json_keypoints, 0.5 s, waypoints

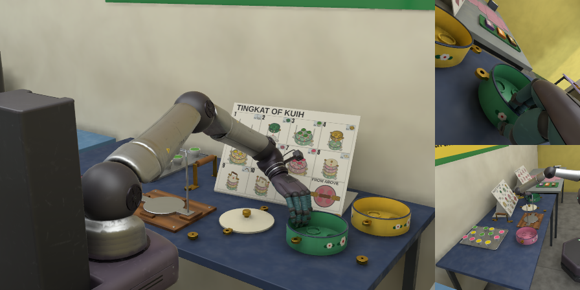R 651 -84 28, -11 -28 -95, -36 -88 30, 0, tips 15 39 124, 21 54 125, 4 52 125, -13 54 122, -28 66 109. Base. Camera -532 -714 659, 75 59 -30, 61 -79 -1
{"arm": {"points": [665.1, -50.4, 141.9, 654.9, -75.3, 24.5, 647.7, -92.9, 30.6], "thumb": [15.3, 38.8, 123.9], "index": [20.6, 53.8, 124.9], "middle": [4.0, 52.2, 124.6], "ring": [-13.0, 54.2, 122.0], "little": [-27.7, 65.6, 109.1]}, "base": [0.0, 0.0, 0.000]}

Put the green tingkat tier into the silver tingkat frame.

{"arm": {"points": [665.3, -50.0, 171.8, 655.2, -74.8, 54.4, 647.9, -92.7, 60.6], "thumb": [17.2, 57.4, 117.0], "index": [20.2, 44.3, 121.0], "middle": [4.7, 47.3, 122.8], "ring": [-11.9, 50.3, 120.4], "little": [-27.7, 64.6, 109.1]}}
